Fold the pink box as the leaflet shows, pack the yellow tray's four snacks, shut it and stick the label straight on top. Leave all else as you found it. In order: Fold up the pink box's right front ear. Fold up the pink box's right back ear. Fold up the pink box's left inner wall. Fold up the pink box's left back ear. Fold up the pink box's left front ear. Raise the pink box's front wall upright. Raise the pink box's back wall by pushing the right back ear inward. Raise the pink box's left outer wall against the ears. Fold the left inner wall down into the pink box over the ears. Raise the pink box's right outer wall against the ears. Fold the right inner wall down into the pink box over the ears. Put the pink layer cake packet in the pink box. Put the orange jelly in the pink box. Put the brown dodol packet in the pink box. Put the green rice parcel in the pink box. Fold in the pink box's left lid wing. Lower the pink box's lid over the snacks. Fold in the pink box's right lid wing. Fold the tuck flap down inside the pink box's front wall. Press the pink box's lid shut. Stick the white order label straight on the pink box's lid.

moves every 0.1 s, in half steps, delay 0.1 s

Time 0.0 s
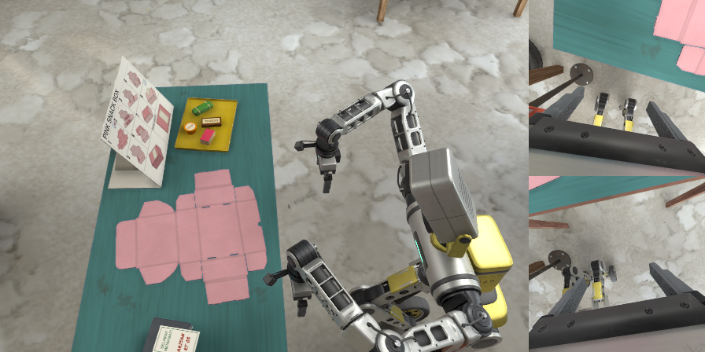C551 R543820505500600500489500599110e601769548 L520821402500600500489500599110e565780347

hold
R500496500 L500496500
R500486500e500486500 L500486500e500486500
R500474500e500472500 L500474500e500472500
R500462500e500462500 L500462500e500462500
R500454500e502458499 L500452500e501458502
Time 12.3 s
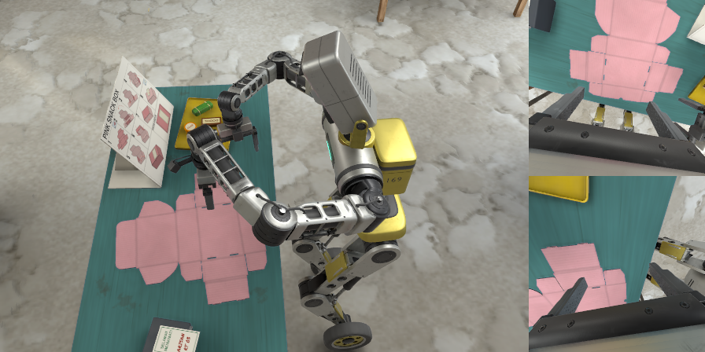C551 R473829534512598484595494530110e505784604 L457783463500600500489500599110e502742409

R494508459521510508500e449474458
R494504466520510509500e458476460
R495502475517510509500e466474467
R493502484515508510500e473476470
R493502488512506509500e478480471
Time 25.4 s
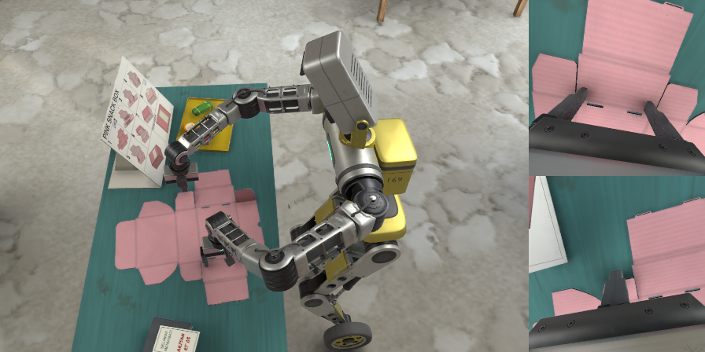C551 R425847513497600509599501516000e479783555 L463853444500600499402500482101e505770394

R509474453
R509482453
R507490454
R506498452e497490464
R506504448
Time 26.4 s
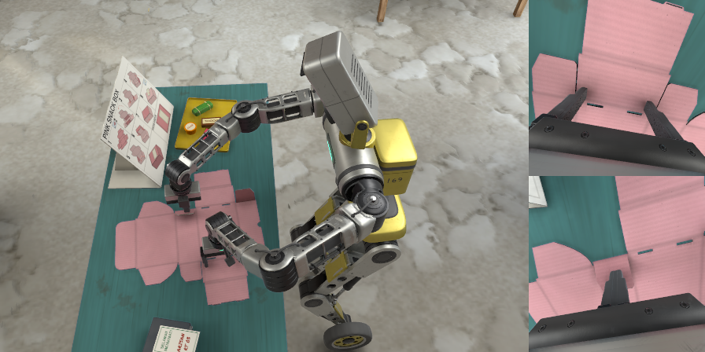C551 R430849488498600507599500517000e480783535 L463853444500600500402500482101e505770394

R498532489
R500508500
R512470521
R529440545
R547450567
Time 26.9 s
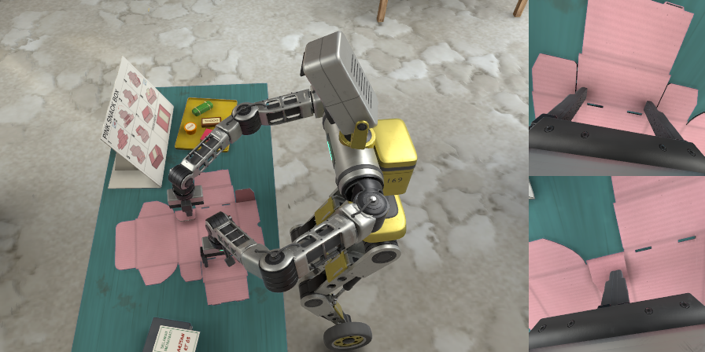C551 R434843493498600506599501517000e479782543 L463853444500600500402500482101e505770394

R560480578e503482622
R555500588
R541506597
R524510602
R509510609
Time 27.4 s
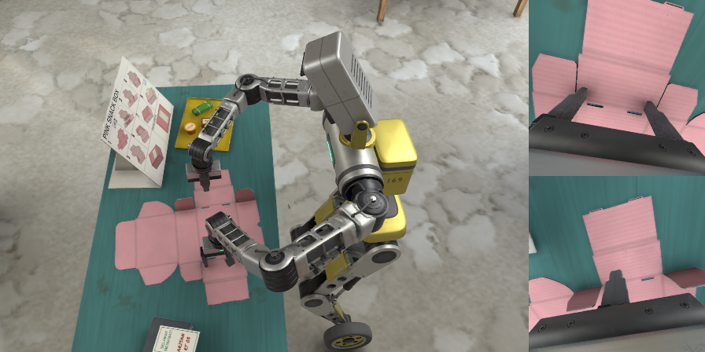C551 R446843518498600506599501517000e483780573 L463853444500600500402500482101e505770394

R502512608
R500518605e539496574
R496542591e536506557
R493560574e525516534
R493548544
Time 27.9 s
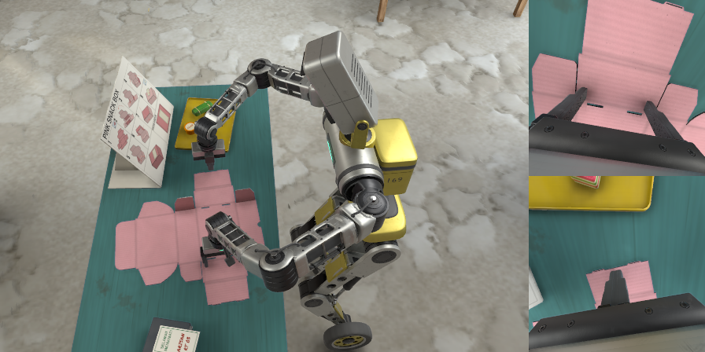C551 R446852543499600507599500517000e493782591 L463853444500600500402500482101e505770394

hold
hold
hold
R495510499500498500500
R491516496
R494514490
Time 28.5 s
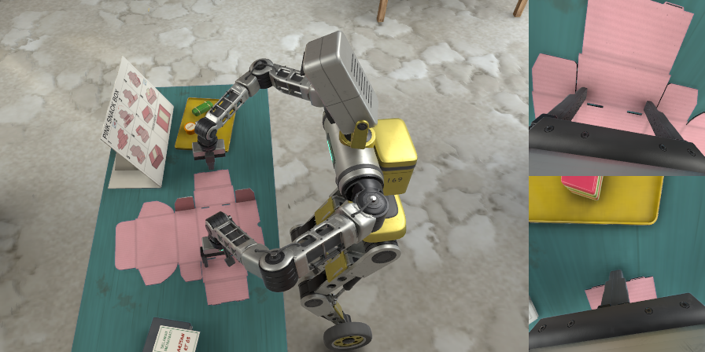C551 R445854543498600506598501518000e493783591 L463853444500600500402500482101e505770394

R497508483
R500508477
R502508476
R501504483
R502498485
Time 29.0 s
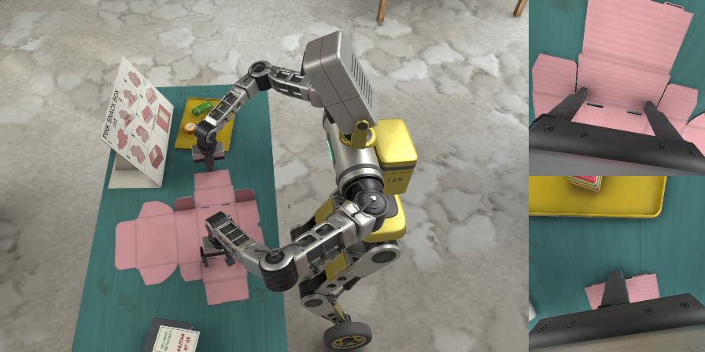C551 R445854541498600508599501517000e492783589 L463853444500600499402500482101e505770394

R501490483
R501482483
R501474478
R502470476
R503480477
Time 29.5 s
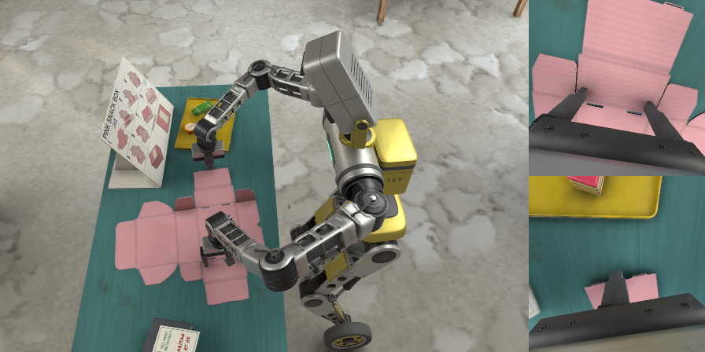C551 R445849540498600508599501517000e491781589 L463853444500600499402500482101e505770394

hold
hold
hold
R503488473
R505474462
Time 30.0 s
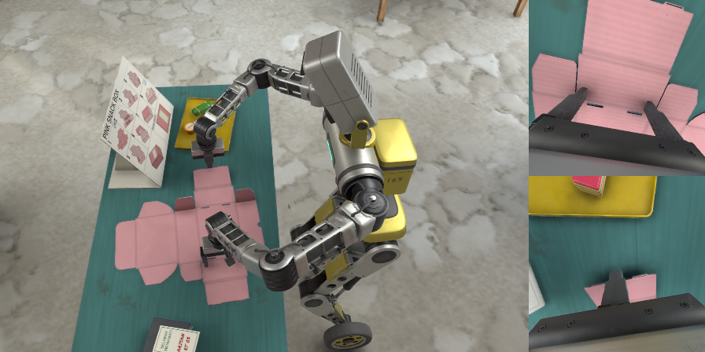C551 R445847539498600508599501517000e491781589 L463853444500600499402500482101e505770394

R508470451
R508476444
R508486444
R508492444e481492467
R511498436
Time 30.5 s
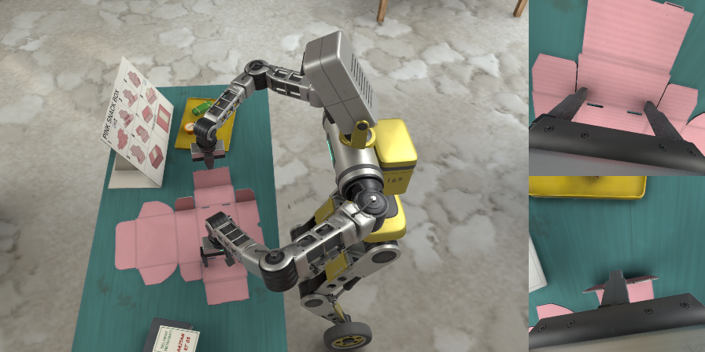C551 R447840526498600507598501518000e487778583 L463853444500600500402500482101e505770394

R510506431
R510520434
R508536439
R505550453
R503552466
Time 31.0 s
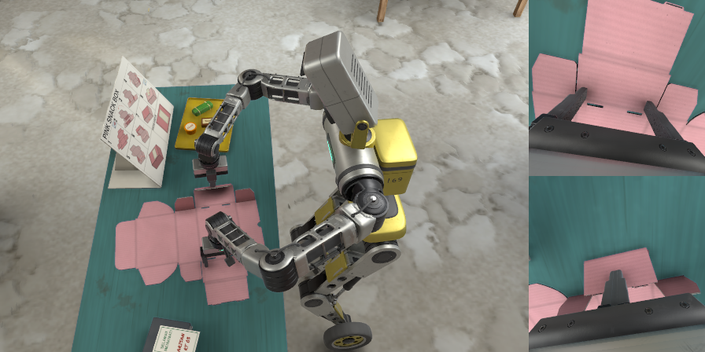C551 R450844511498600507598501518000e483782571 L463853444500600500402500482101e505770394

R500536481
R498510497
R493476520
R491448536e505466532
R494436522493500497500
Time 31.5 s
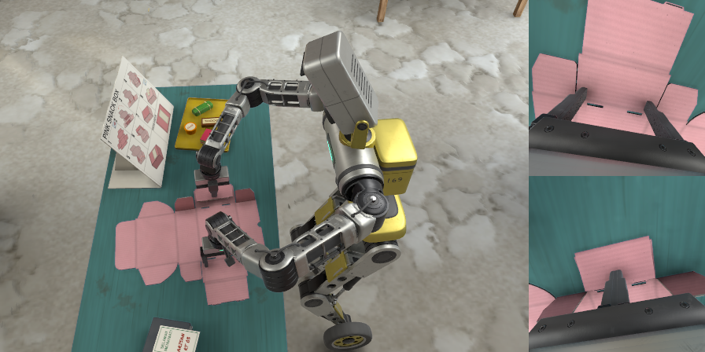C551 R450846511498600506598501518000e483781572 L463853444500600500402500482101e505770394

R498442489484498496530
R503474450476498495500
R505510418471500494540
R505540406468500493536
R503556415468500493536
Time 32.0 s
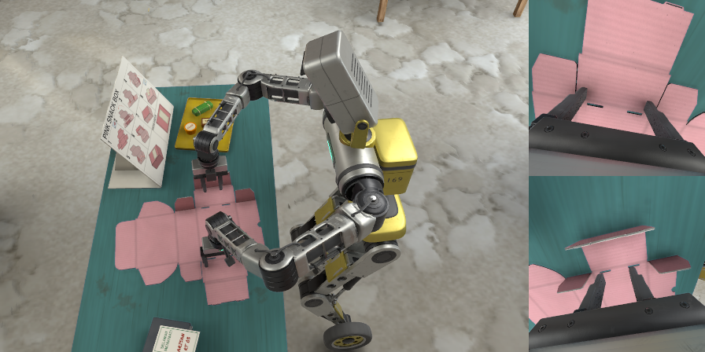C551 R451839500502599487598501518060e483784571 L463853444500600500402500482101e505770394

R503560438474500495500
R501556462480500498500e506532494
R500548484487500498500e506524499
R498540497
R497524499
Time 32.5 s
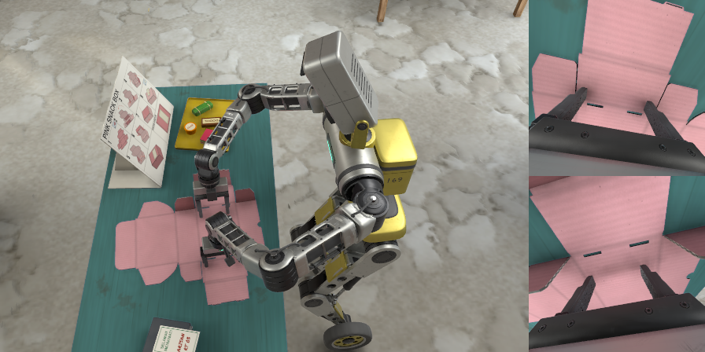C551 R452852489506595469598500518080e484792568 L463853444500600500402500482101e505770394

hold
hold
R497520499 L500494504
R497526499 L497466499500500500460
R498528501 L473458479496500500460
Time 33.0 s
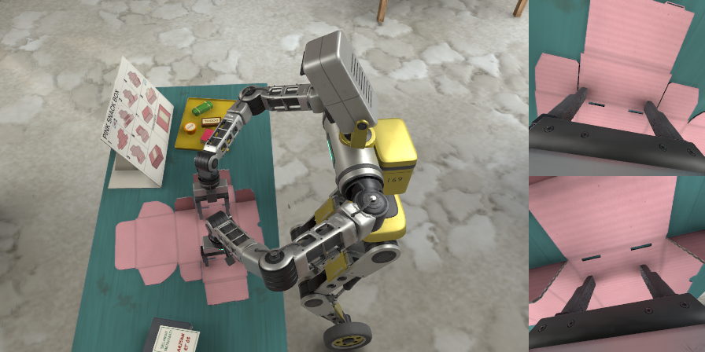C551 R452853489506595468598500518080e484793568 L463850445500600500402500482092e505769393

L453474456493500500460
L441490447492500498463
L440496445492500498460
L441504447495500499485
L443516448498500501488
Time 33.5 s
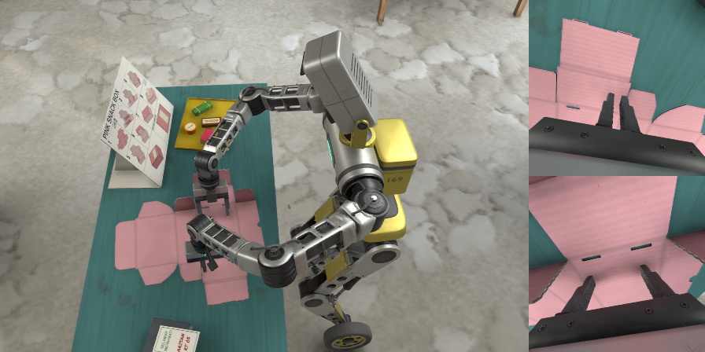C551 R452853489506595468598500518080e484793568 L449846432502600493402500482010e503768396

L452532454
L461540465
L477530481
hold
hold
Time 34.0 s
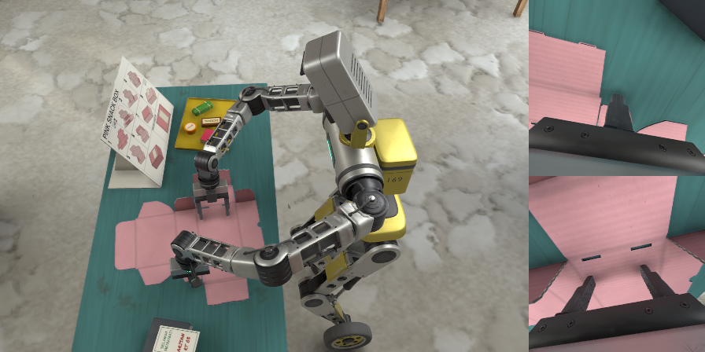C551 R452853489506595468598500518080e484793568 L441853424501600493402500482000e502773398

L497502499
L497504499
L496512500
L496520505
L494516510
L493510516
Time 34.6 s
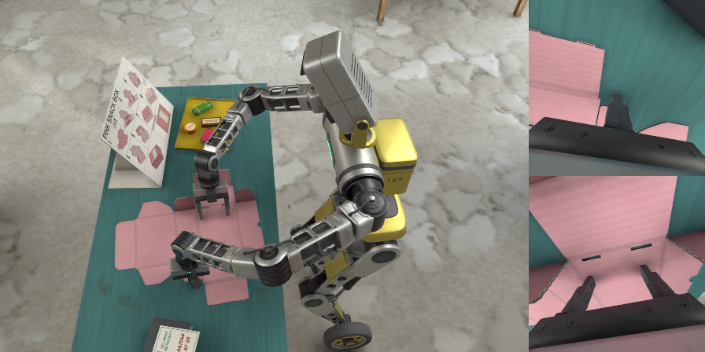C551 R452853489506595468598500518080e484793568 L441854424501600493402499482000e501774399

L493510523
L494510525
L495506519
L496500516
L497492518e496486505
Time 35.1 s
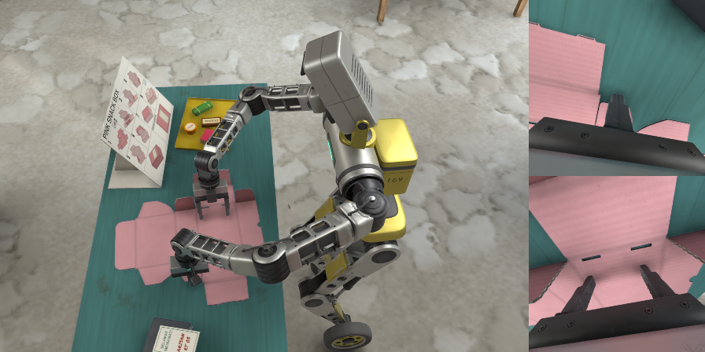C551 R452853489506595469598500518080e484793568 L440854426501600491402499481000e500774401

L497484518e497482502
L497478523e498484501
L496474525e500488500
L496468533
L495470524
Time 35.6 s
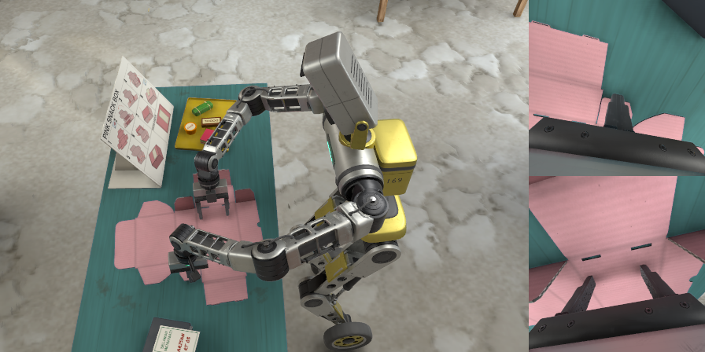C551 R452853489506595468598500518080e484793568 L440848430501600492402499482000e499770402

R500528500503500501500 L492472526
L491476531
L490486538
L491496543
L487506549
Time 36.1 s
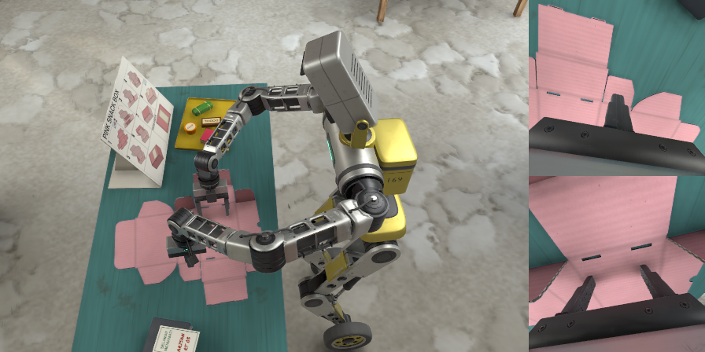C551 R452853489505595469598500518080e484793568 L438841439501600493402499482000e497768407

L488512554
L488522551
L490534546
L490546534
L493548523
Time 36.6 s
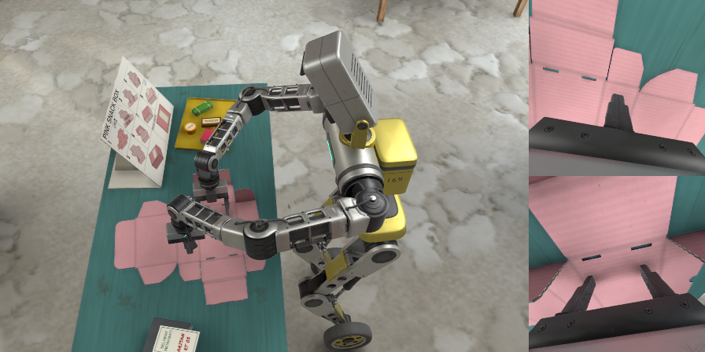C551 R452853489505595469598500518080e484793568 L436848452501600493402500482000e493773418

L497532511
L500506500
L518468483
L542440468
L567450456
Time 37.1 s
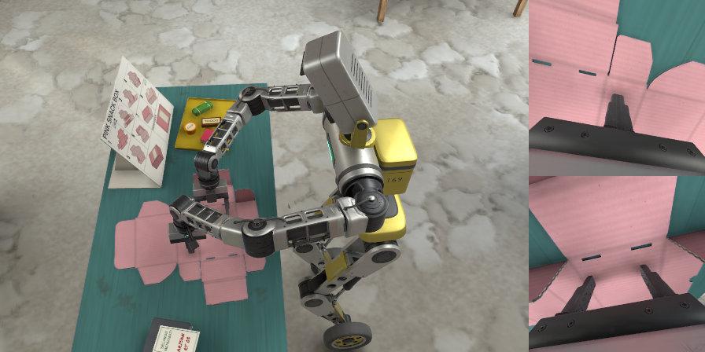C551 R452853489505595469598500518080e484793568 L440845450500600493402499482000e495770412

L583478448
L582500435e550476412
L572506425e554484419
L556508411e559494423
L544510402e561496431
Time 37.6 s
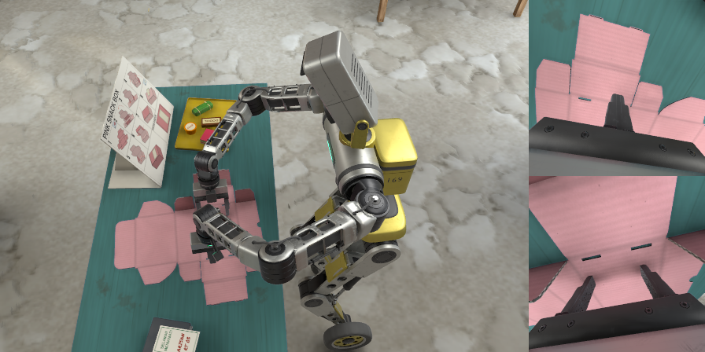C551 R452853489505595469598500518080e484793568 L459842435500600493402499482000e509764389

L537512399
L535518402
L528540411
L520562428
L508548458
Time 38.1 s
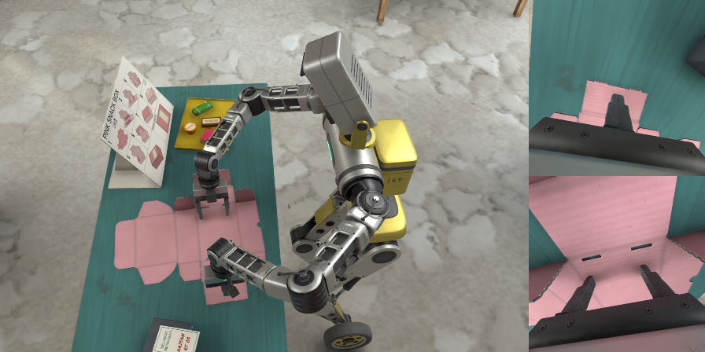C551 R452853489505595469598500518080e484793568 L469849410501600493402499482000e524767376

L501518486
hold
hold
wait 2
L496504500
L493504500
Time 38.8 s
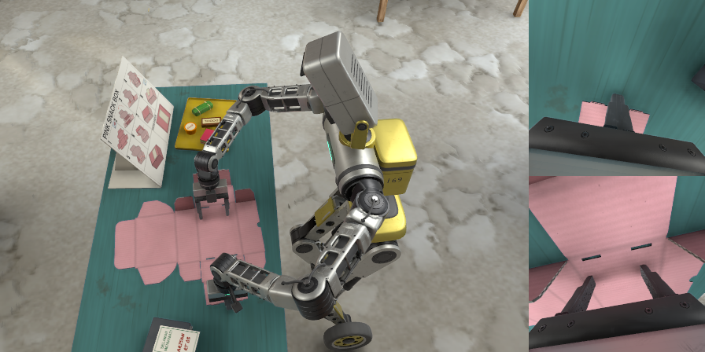C551 R452853489505595469598500518080e484793568 L470853406501600493402499482000e524768375

hold
hold
hold
L494510501
L491518505499502498500
L492514510
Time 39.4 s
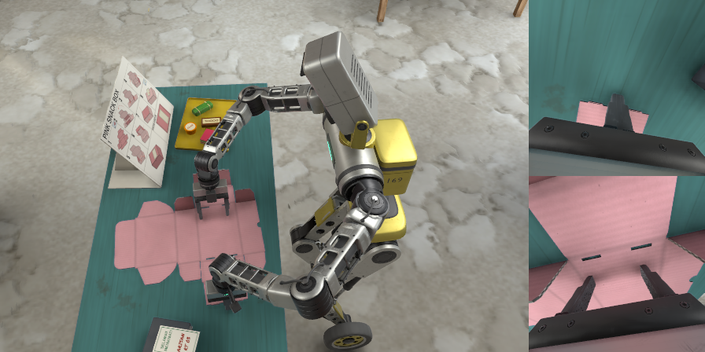C551 R452853489505595469598500518080e484793568 L469854407501600493402500483000e523768376

L493510516
L492510521
L493510523
L494506517
L494500517
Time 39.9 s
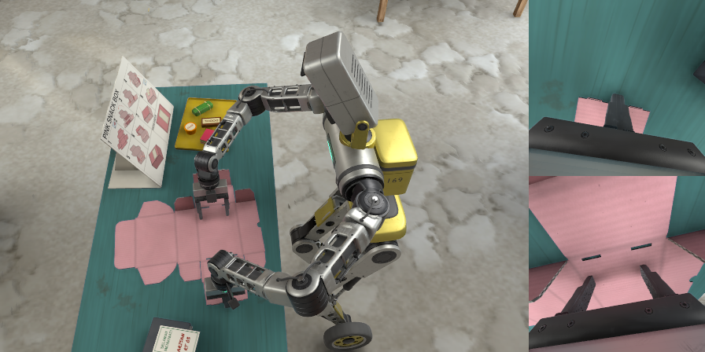C551 R452853489505595469598500518080e484793568 L468854408502600491402500482000e521768378

L494492517
L495482519
L494472522
L493470523
L493480523
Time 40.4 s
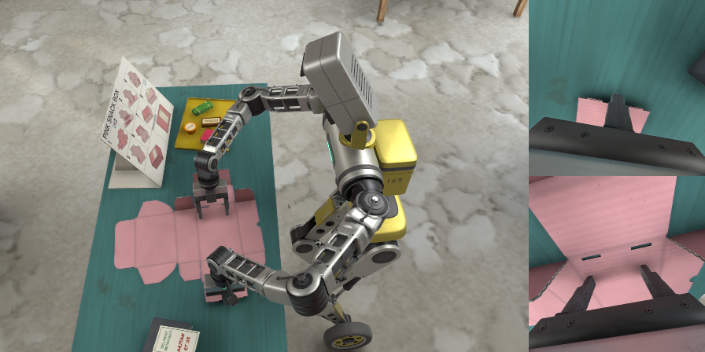C551 R452853489505595470598500518080e484793568 L468849410502600490402500483000e521766377

hold
hold
hold
L494486525
L491472536e492482507
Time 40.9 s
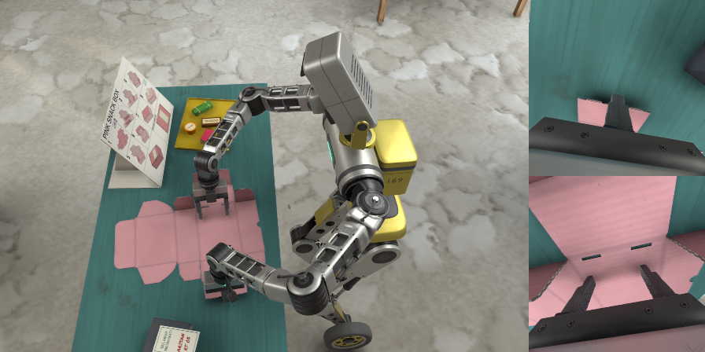C551 R452853489505595470598500518080e484793568 L468845411502600490402500482000e521766378

L489468548
L490476553
L490486553
L489492556
R502528499 L488500563
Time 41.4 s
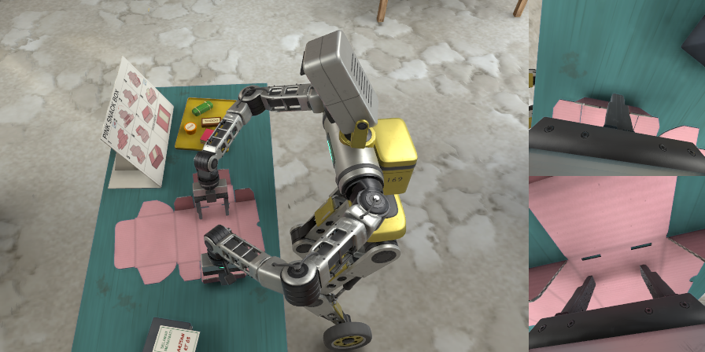C551 R452853489505595469598500518080e484793568 L465839425501600492401500483000e516762382

L486508566
L487522564
L486534559503500501500
L491548547e471516534
L492552533
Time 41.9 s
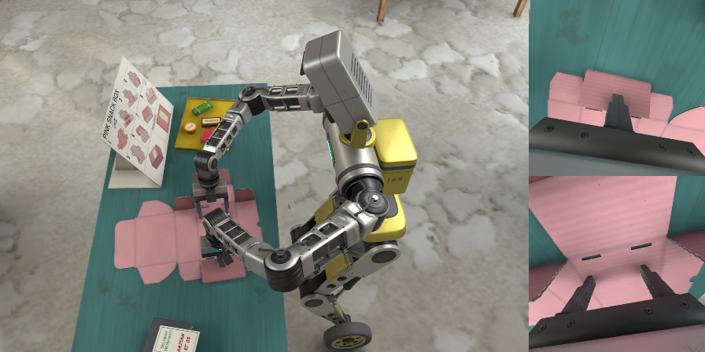C551 R452853489505595469598500518080e484793568 L463846439501600493401500483000e506765392

L494536517
L496510500
L492478475
L482458455
L451468457
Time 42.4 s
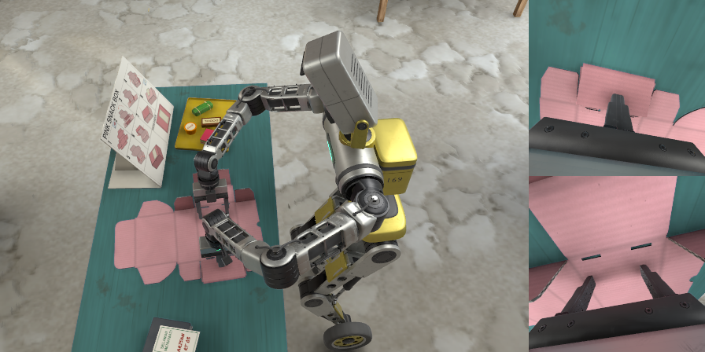C551 R452853489505595469598500518080e484793568 L461845437501600493401500483000e507765392

L423490469
L412508478
L417520475
L441542463
L464558456
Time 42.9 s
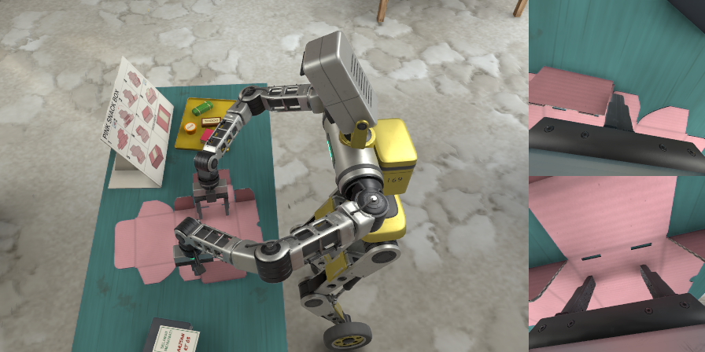C551 R452853489505595469598500518080e484793568 L441849427502600493401500483000e501770399

L483544468
L493518488
hold
hold
hold
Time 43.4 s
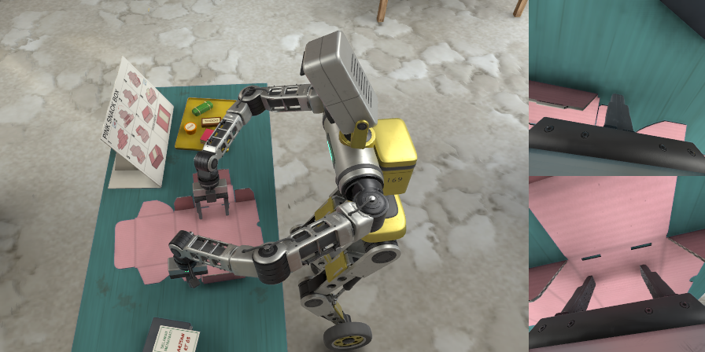C551 R452853489505595469598500518080e484793568 L440853424501600493401500483000e501773400

hold
L508502502
L516504504
L510512506
L501518506
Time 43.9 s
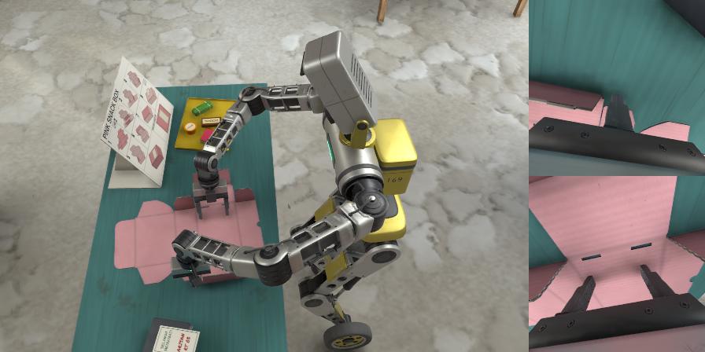C551 R452853489505595469598500518080e484793568 L442853425501600493401499483000e502773398

L497514511
L496510516
L494510522
L494508525502500499500
L496506521
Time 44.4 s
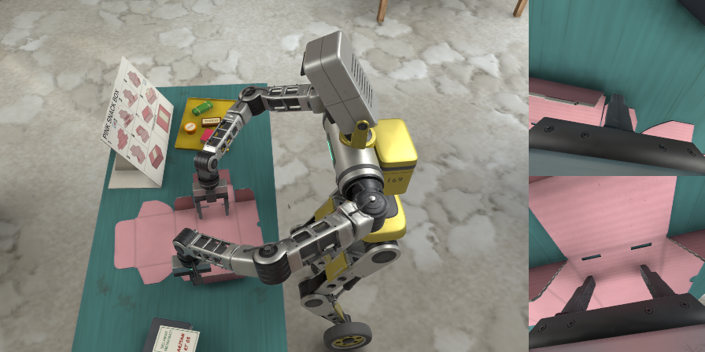C551 R452853489505595469598500518080e484793568 L442854427501600492402500482000e500774400

L497500518
L497492518
L496484521
L495476524
L496476525
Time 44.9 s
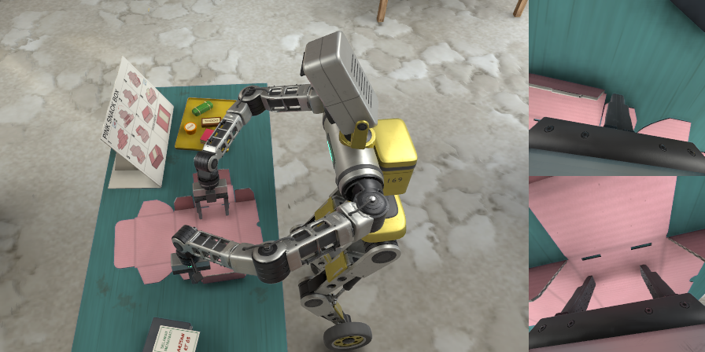C551 R452853489505595470598500517080e484793568 L441851427501600491402499482000e500772400

L498484524
hold
hold
L499506517
L498504520
L497492527
